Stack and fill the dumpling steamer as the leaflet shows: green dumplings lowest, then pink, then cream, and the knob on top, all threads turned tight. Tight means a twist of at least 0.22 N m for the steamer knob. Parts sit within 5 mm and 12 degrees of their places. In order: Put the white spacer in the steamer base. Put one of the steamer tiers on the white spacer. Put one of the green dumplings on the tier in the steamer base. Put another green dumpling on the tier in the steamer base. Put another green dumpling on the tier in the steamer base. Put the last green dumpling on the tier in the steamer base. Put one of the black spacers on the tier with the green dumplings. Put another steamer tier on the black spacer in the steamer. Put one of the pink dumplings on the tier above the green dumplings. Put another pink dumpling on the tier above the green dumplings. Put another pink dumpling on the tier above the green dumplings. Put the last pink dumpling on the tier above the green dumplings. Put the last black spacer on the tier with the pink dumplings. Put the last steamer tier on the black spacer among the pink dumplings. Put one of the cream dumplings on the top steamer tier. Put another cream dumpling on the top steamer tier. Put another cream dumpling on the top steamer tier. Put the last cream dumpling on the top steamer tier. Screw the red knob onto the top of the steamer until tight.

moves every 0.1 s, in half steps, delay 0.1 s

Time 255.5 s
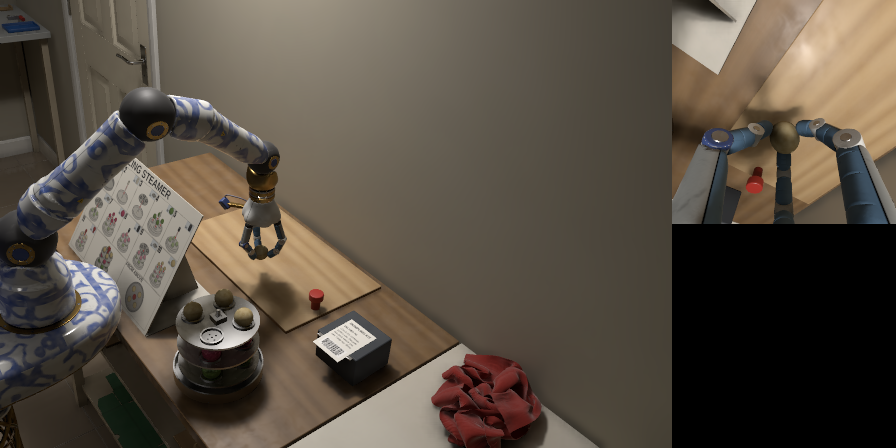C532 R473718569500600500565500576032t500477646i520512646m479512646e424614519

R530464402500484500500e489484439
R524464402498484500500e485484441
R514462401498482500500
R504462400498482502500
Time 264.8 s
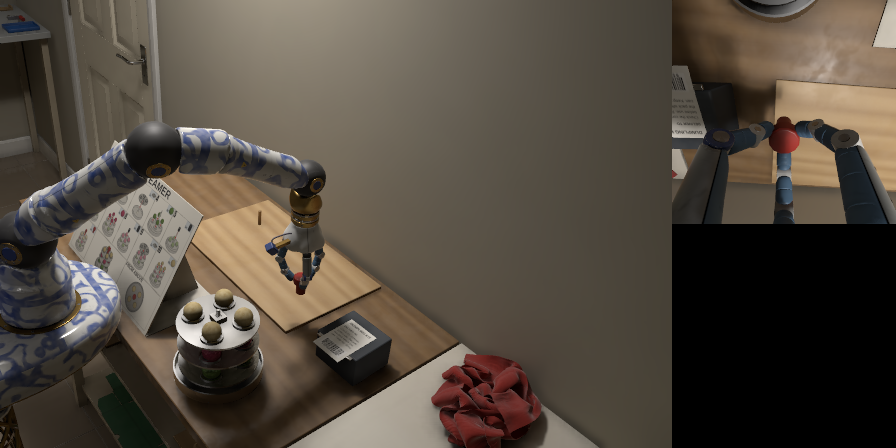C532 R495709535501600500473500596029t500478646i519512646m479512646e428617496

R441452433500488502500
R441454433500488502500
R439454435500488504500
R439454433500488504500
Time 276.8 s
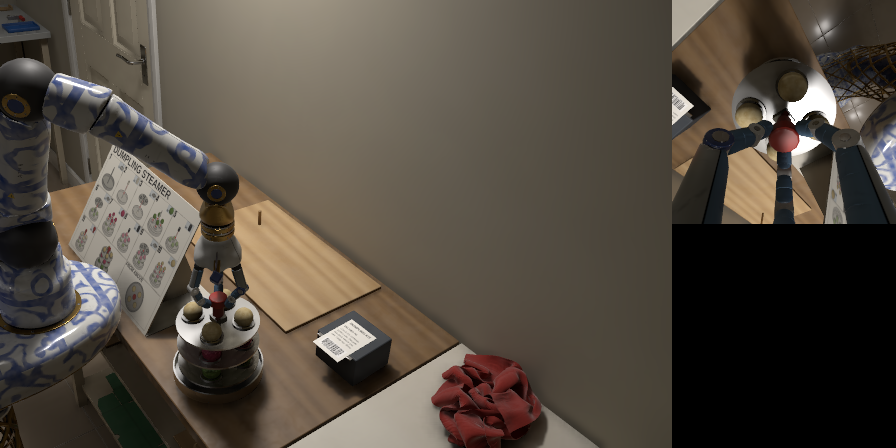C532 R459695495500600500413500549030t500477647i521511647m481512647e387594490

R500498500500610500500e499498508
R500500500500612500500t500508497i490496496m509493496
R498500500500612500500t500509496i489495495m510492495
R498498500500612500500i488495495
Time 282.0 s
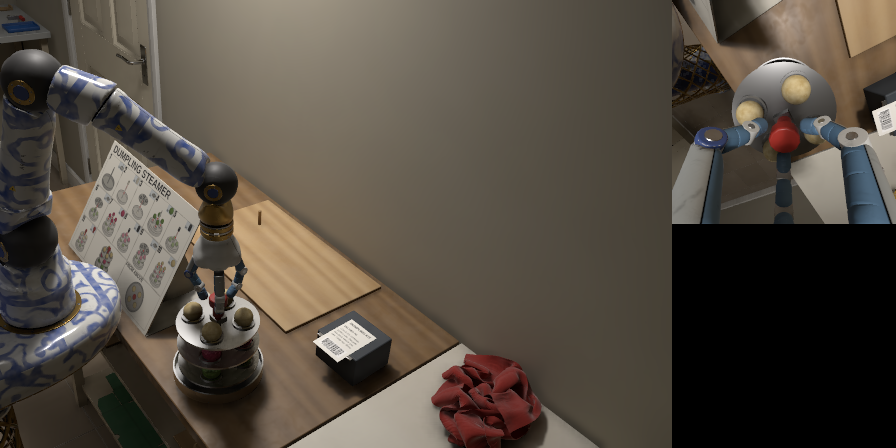C532 R458695495500600500598500481043t500471647i525515646m475514646e387593496

R500500500500390500500
R500498500500388500500
R500498500500388500500
R500500500500390500500e499502488
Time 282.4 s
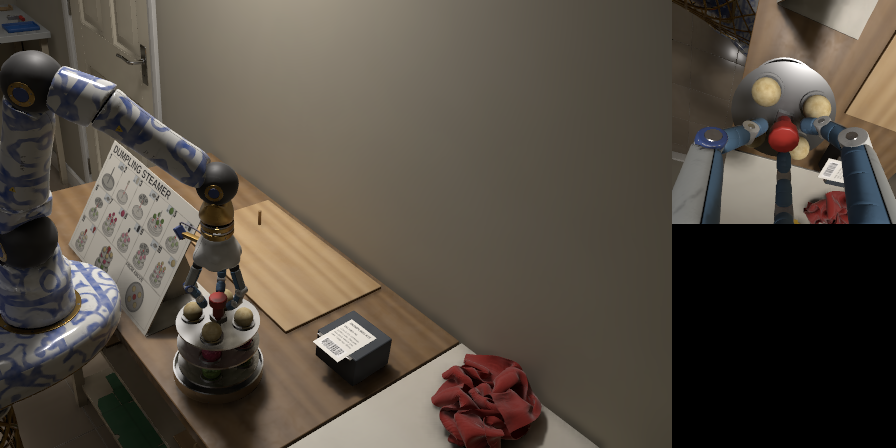C532 R459695495500600500581500559043t500471647i525515646m475514646e387593495

R500500500500390500500
R500500500500390500500
R498500500500390500500
R498500500498390500500
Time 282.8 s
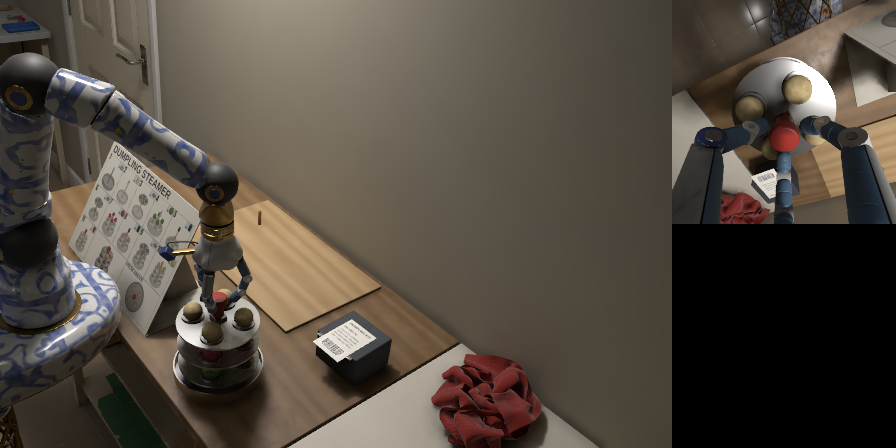C532 R459695495500600500512500599043t500471647i525515646m475514646e387593493

R500500500498388500500e499502486
R500500500500388500500
R500500498500390500500
R500500500500398500500
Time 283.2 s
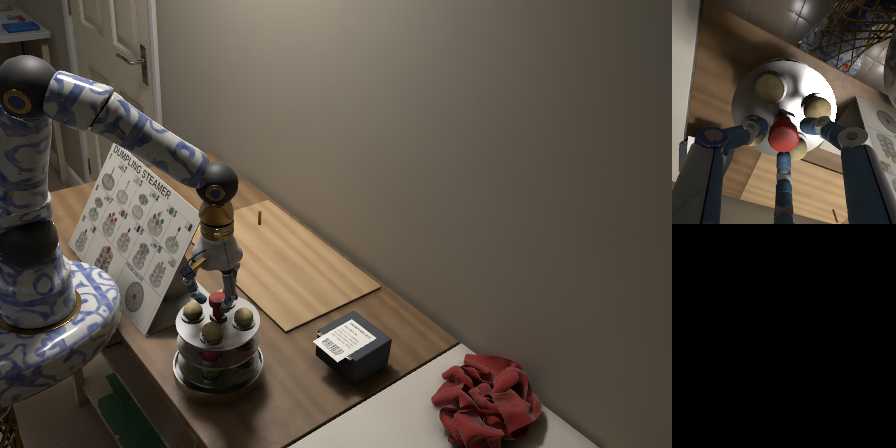C532 R458695495500600500428500569043t500471647i525515646m475514646e387594490

R500500502500436500500
R500498500500476500500
hold
hold
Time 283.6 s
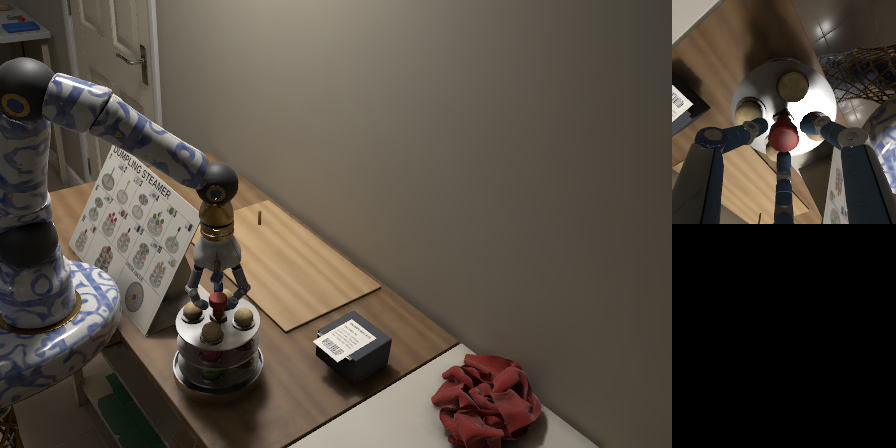C532 R458695495500600500407500536043t500471647i525515646m475514646e387594489

Rt500503500i498499500m502499500
Rt500505500i496498500m504498500
Rt500505500
Rt500505500i496498500m504498500
Rt500505500i496498500m504498500
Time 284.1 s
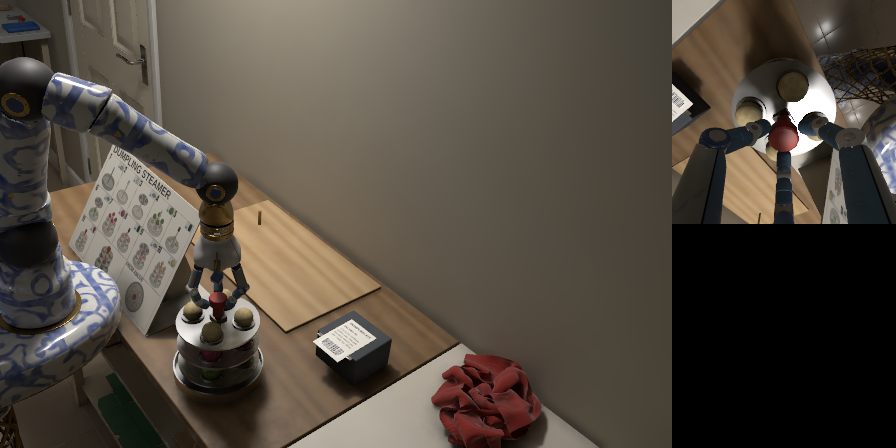C532 R458695495500600500407500537036t500475647i523513647m477513646e387594489

Rt500501500i496498500m504498500
Rt500502499i499499500m501500500
Rt500505498i495497498m504497498
Rt500509496i491495496m508495496
Rt500511496i489494495m511494495
R500500500500508500500
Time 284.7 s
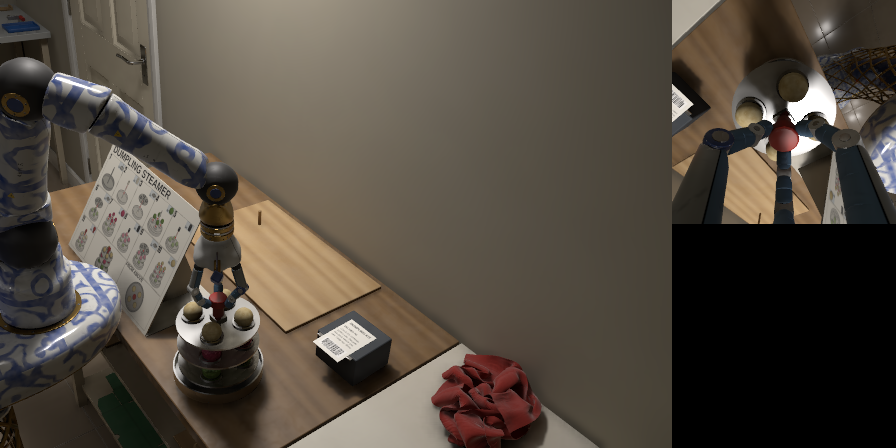C532 R458695495500600500407500537030t500477647i520512646m480512646e387594489

R500500500500546500500i490494495
R500500500500586500500
R498500500500606500500m509493495
R498500500500612500500
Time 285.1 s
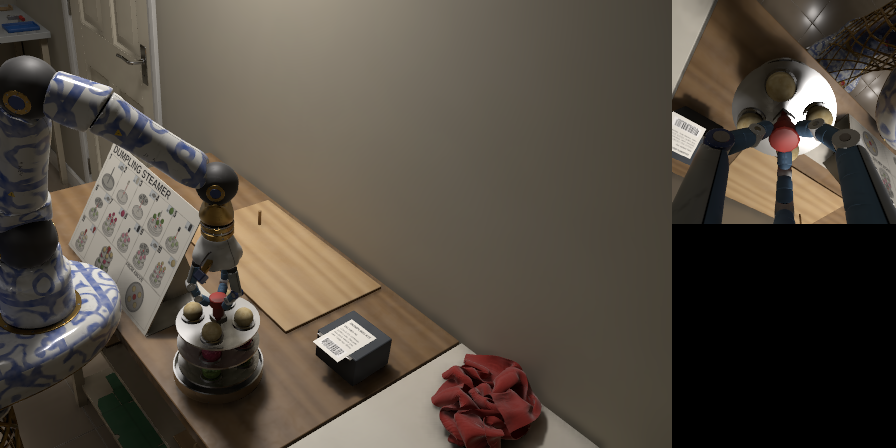C532 R459695495500600500430500572029t500478647i520511646m481512646e387594490

R500500500500612500500
R500500500500612500500
R500500500500612500500
R500500500500610500500e500500500
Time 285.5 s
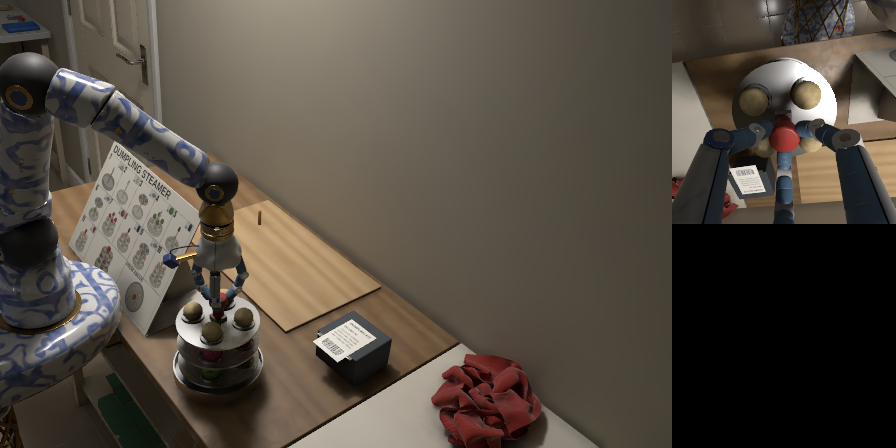C532 R458695495500600500516500599029t500478647i519512646m480512646e387593494

R500500500502610500500
R500500500502612500500
R500500502500612500500
R500500502500612500500
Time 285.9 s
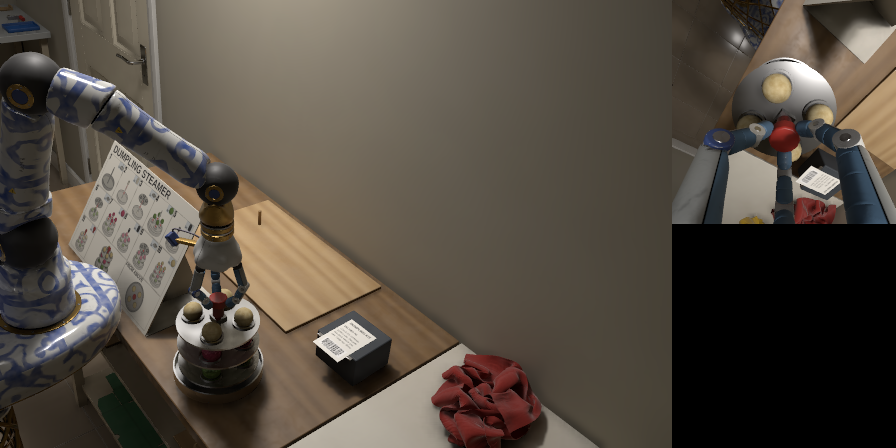C532 R458695495500600500577500564029t500478647i520512646m480512646e387593494

R500500500500610500500
R500500500500610500500
R500500500500612500500
R500500500500612498500
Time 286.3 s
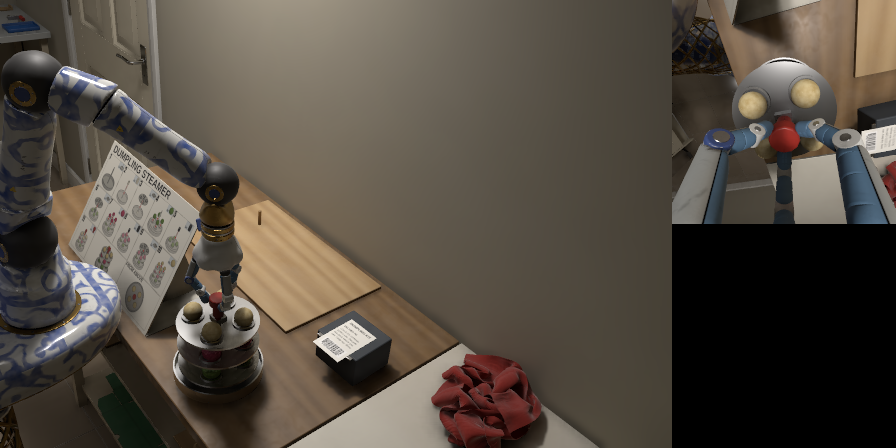C532 R458695495500600500599500487029t500478647i520512646m480512646e387593496

R500500500500610498500
R500500500500610500500
R500500500500612500500
R500500500500612500500
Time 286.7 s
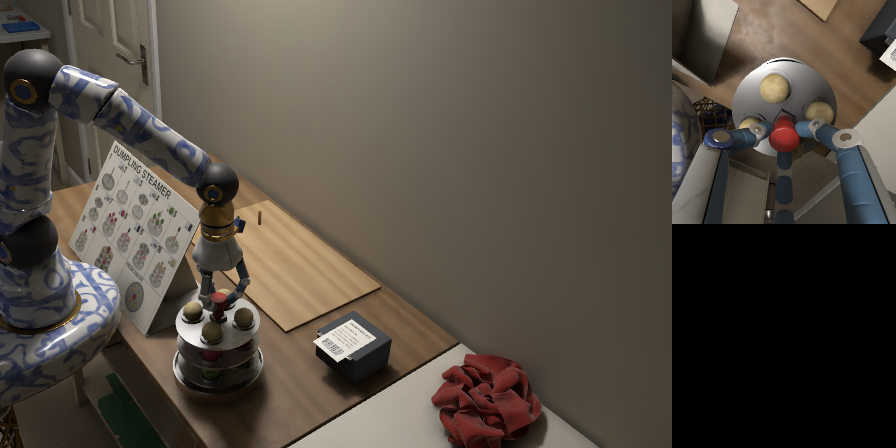C532 R458695495500600500550500413029t500478647i520512646m480512646e387593498

R500500500500612500500e500500498
R500500500500612500500m508492496
R500500500500610500500
R500500500498610500500
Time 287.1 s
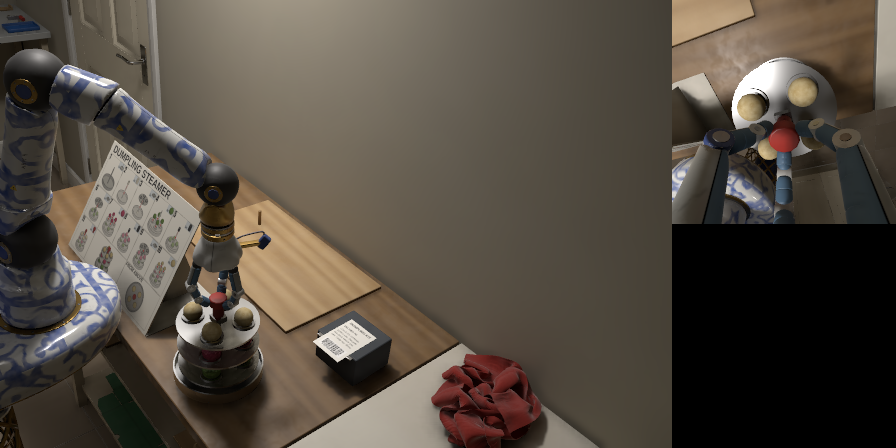C532 R459695495500600501470500405029t500478647i520512646m480512646e388593498

R500500500498612500500
R498500500500612500500
R498500500500612500500
R500500500500602500500
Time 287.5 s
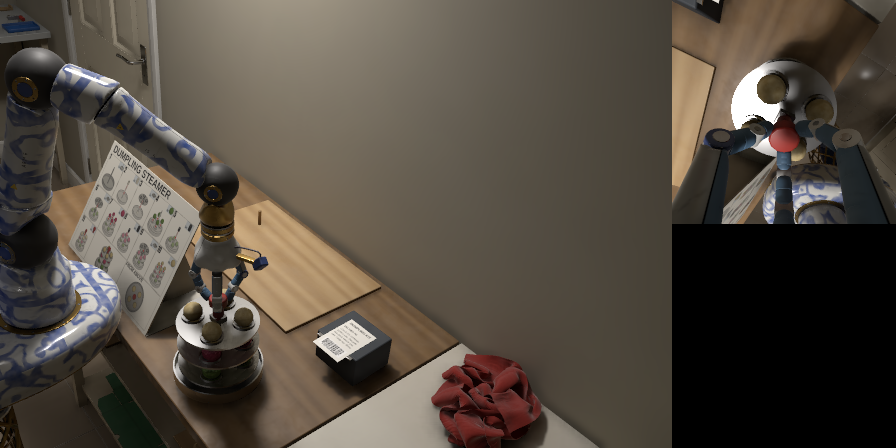C532 R459695495500600500410500457029t500478647i520511646m480511646e387593499

R500500500500566500500
hold
hold
hold
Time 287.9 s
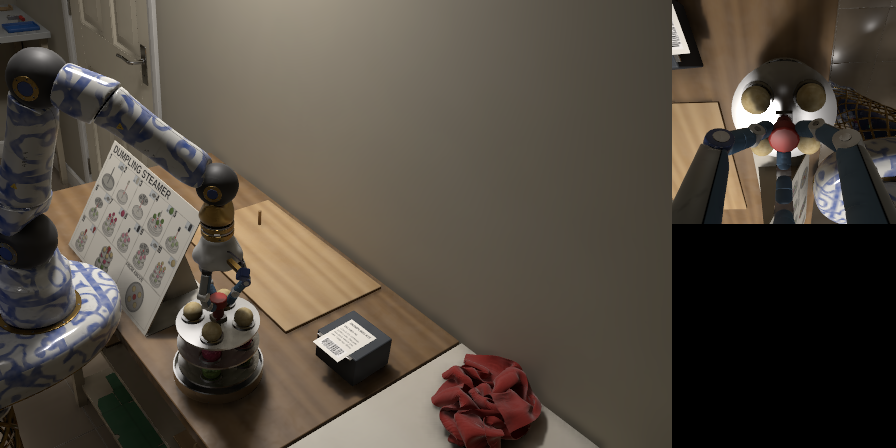C532 R459695495500600500401500485029t500478647i520512646m480511646e388593499

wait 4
R498500502t500505498i495497498m504496498
R498500502500490500500t500499500i499500500m501500500
R498500500500452500500i501501500m499501500
R500500500500412500500t500499500i501501500m498501500
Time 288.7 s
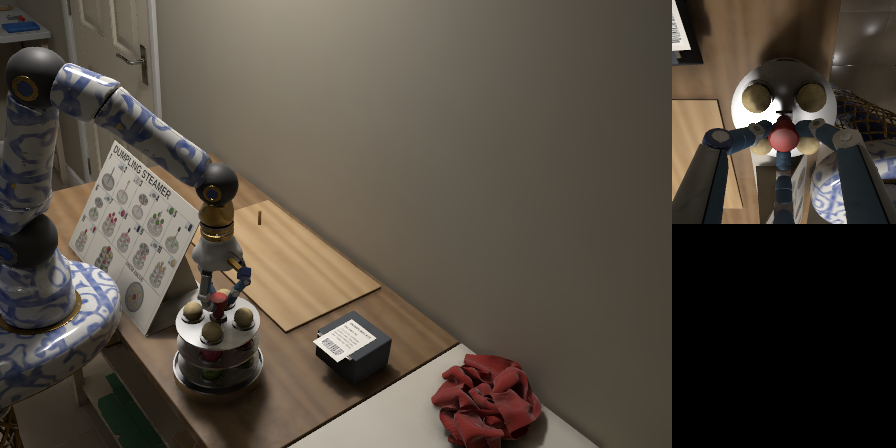C532 R458695495500600500404500471032t500476647i520513646m479511646e387593499

R500502500500392500500t500499500i502501500m498502500e501500490
R500500500500388500500t500498500i503501500m497502500
R500500500500390500500t500495500i505502500m497502501
R500500502500390500500i503501500
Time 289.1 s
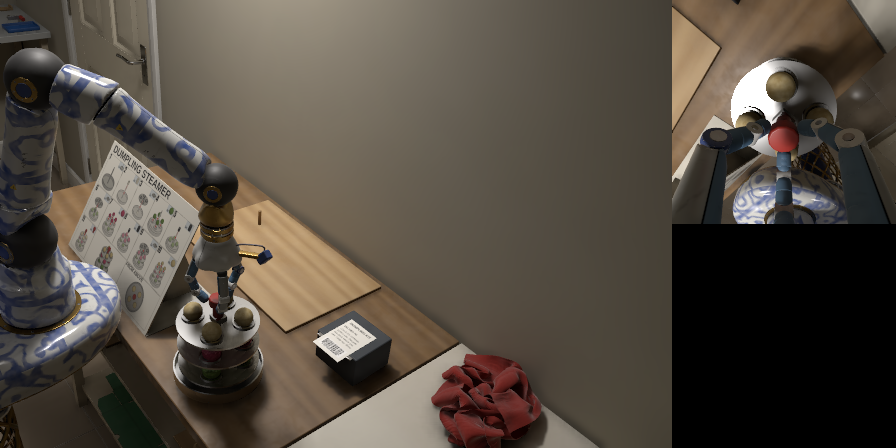C532 R458696495500600500455500411038t500473647i523514646m477513646e387593498

R500500500500390500500i502501500m498501500
R500498500500390500500
R500500500500388500500
R500500500500388500500
